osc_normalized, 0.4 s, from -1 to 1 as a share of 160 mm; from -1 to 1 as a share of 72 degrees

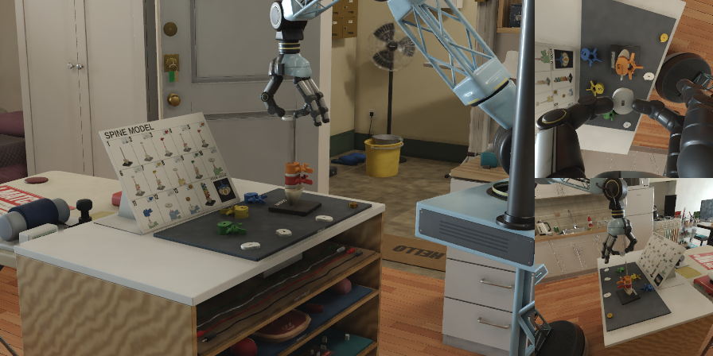R 754 85 290, -2 -1 -100, -91 -42 2, 27, tips 0 -28 158, 30 94 176, 0 22 160, -30 95 176. Base. Camera -864 1511 638, 75 -62 -24, -64 -77 0

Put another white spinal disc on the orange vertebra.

[0.073, -0.137, -0.047, 0.028, -0.063, -0.003, 0.84, 0.000, 0.000, 0.000, 0.000, 0.000, 0.000, 0.000, 0.000, 0.000, 0.000, 0.000, 0.000, 0.000, 0.000, 0.000]
